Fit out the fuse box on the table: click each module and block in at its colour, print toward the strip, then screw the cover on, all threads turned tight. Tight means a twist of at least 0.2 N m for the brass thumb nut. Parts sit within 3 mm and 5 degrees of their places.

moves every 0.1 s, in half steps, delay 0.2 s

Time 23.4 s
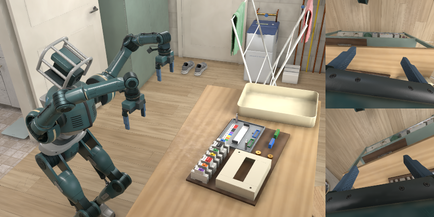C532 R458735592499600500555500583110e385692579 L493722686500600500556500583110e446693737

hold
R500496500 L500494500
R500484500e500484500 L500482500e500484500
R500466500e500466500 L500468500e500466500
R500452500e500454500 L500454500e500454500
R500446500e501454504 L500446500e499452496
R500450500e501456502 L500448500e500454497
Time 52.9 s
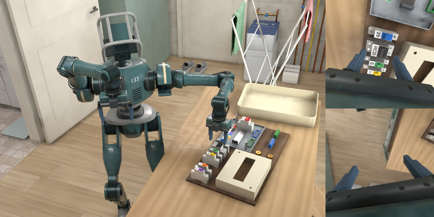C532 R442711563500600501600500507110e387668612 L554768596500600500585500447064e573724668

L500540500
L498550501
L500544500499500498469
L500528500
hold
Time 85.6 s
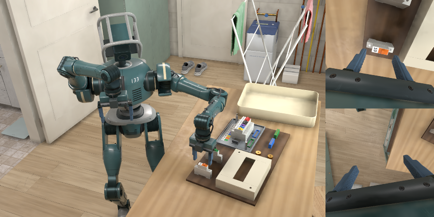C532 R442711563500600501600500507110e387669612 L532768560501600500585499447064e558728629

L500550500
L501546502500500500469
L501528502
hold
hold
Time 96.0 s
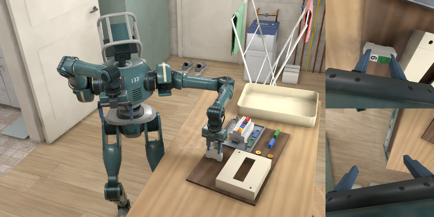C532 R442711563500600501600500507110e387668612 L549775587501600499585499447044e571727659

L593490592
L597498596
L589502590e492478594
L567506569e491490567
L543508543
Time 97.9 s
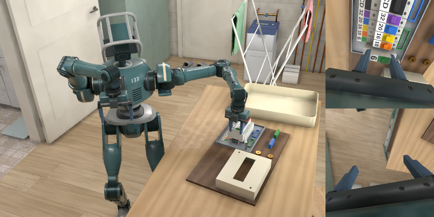C532 R442711563500600501600500507110e387668612 L579771616500600499585500447044e571718692

L505510506
L503518503502500499500
L501522502
L500524500
L500528500
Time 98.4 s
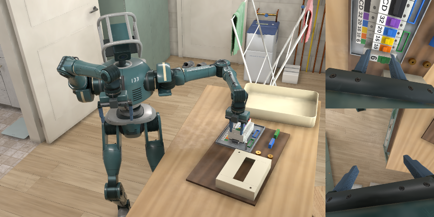C532 R442711563500600501600500507110e387668612 L580773617500600501585500447044e571718691

L500532500
L501534502
L500542500
L500544500
hold
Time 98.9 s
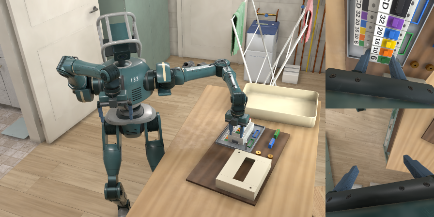C532 R442711563500600500600500507110e387668612 L580777617501600500585500447044e571718691

L500534500
L500520500
L500508500
L500498500
L500496500
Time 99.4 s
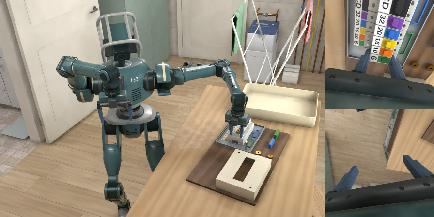C532 R442711563500600501600500507110e387669612 L580777617501600500585500447044e571718691

hold
hold
hold
L500500500500500500500
hold
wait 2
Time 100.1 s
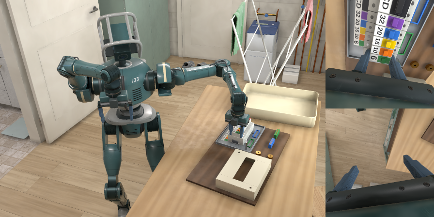C532 R442711563500600501600500507110e387668612 L580777617501600500585500447044e571718692

L500500500500500500510
hold
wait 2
L500498500
L500484500503500500500
L500464500503500500474
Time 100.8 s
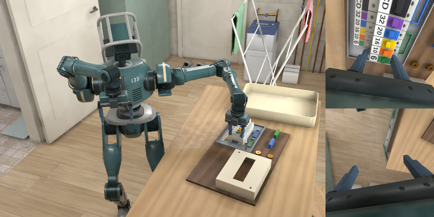C532 R442711563500600501600500507110e387668612 L580777617501600500585500447054e571718692

L510450502
L525444505
L557460513
L592482520498500501500
L618498527
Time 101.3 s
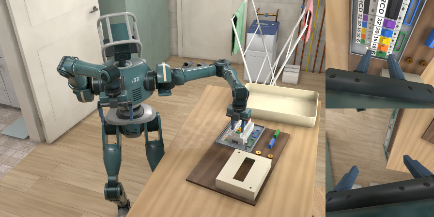C532 R442711563500600501600500507110e387668612 L581769617501600501585500447040e571718691

L628500530
L631502530
L631502530499500498500
L621504528
L604506523
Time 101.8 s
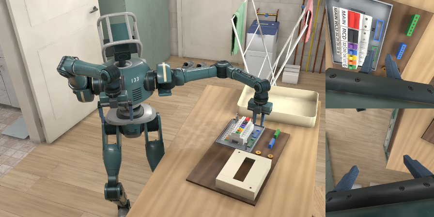C532 R442711563500600501600500507110e387668612 L611765624499600501585501447028e572718687

L576522517
L546548512
L524560507
L510554502
L503538500
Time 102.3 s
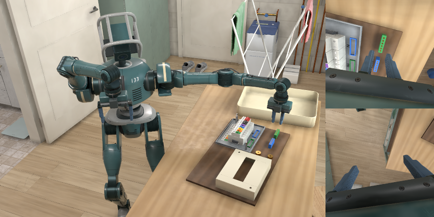C532 R442711563500600501600500507110e387668612 L635770629499600500585501447028e573723671

L500518500500500500500
hold
hold
hold
L502514499
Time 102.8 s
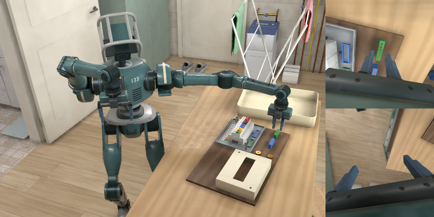C532 R442711563500600501600500507110e387668612 L636779629499600500585501447028e573724670

L503528500
L501536502
L500532500500500500472
L500520500
hold
hold
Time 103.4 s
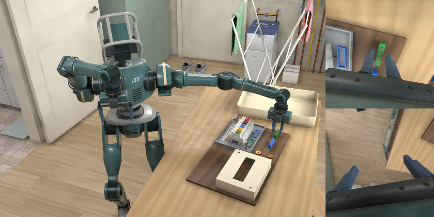C532 R442711563500600501600500507110e387668612 L636785629499600500585501447024e573726669

hold
hold
L499496498
L496482498
L486466493
L458464480
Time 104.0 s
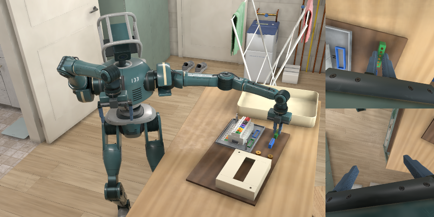C532 R442711563500600501600500507110e387668612 L636785629499600500585501447013e573726669

L425472468
L395486457498500501500
L380496451498500501500e498482554
L377502451
L391504455
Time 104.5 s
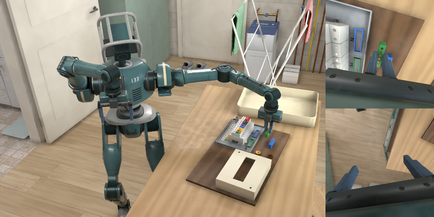C532 R442711563500600501600500507110e387668612 L619779622500600500585500447013e573720680

L423512470
L458518483
L484514493
hold
hold
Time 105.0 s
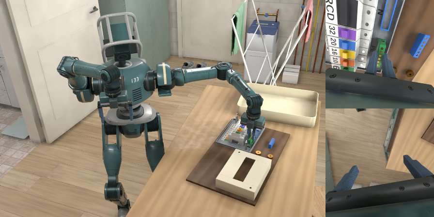C532 R442711563500600501600500507110e387669612 L598781614500600500585500447013e572719685

hold
L502502499
L502506499
L500512500
L500514500
L500512500
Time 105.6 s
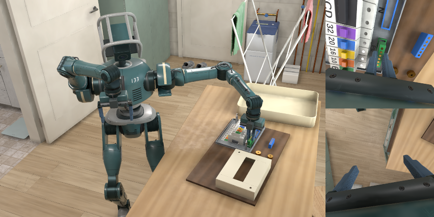C532 R442711563500600501600500507110e387669612 L598782614500600500585500447013e572719685

L500512500
hold
hold
L500504500
L500496500
hold
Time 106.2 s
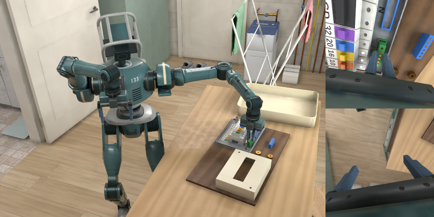C532 R442711563500600501600500507110e387669612 L598783614499600499585500447013e572719685

L501496502
L501502502
L501508502
L500512500
L500510500
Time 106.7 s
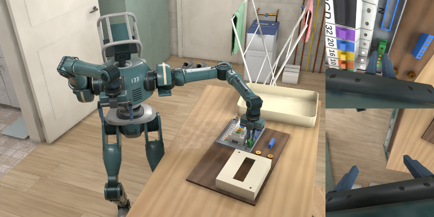C532 R442711563500600501600500507110e387669612 L598783614500600500585500447013e572719685

hold
hold
hold
L500512500
L500524500
L500534500
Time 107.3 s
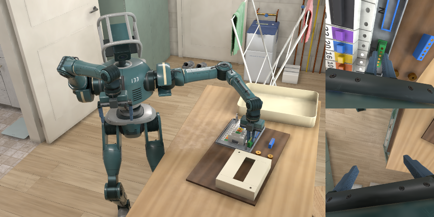C532 R442711563500600501600500507110e387669612 L598785614500600500585500447013e572719684

L500542500
L500544500501502502500
L500542500
L500532500
L500522500
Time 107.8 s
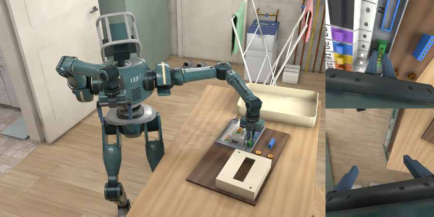C532 R441711563500600500600500507110e387668612 L598785614500600499585499447013e572719684

L500510500
L500502500
L500498500
hold
hold
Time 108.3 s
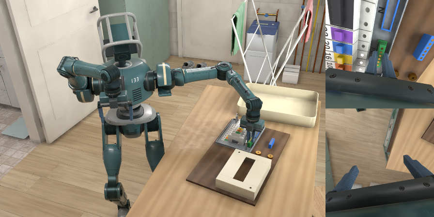C532 R442711563500600501600500507110e387669612 L598785614500600499585500447013e572719685

L500498500501500502510
L500498500501500502506
hold
hold
L500498500
L502482499
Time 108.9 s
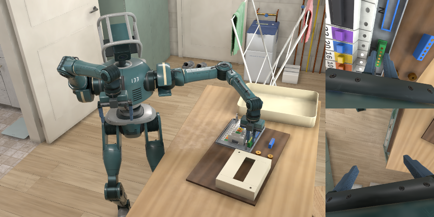C532 R442711563500600501600500507110e387669612 L598785614499600499585500447019e572719684

L510466497500502500509
L539466494
L569476490
L592490486
L602498486
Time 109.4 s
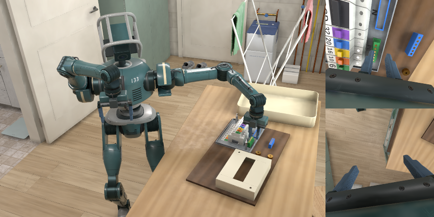C532 R442711563500600501600500507110e387669612 L602779614499600499584500446028e573719683

L582506490
L553508492
L529506497
L512502498
hold
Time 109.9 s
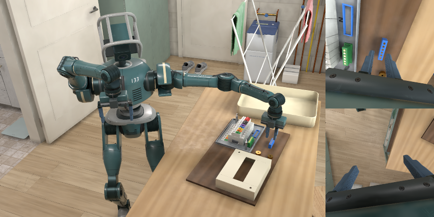C532 R442711563500600501600500507110e387669612 L623778610498600499584501446028e572726666

hold
L500514500
L502528499
L502536499
L502534499499498498472
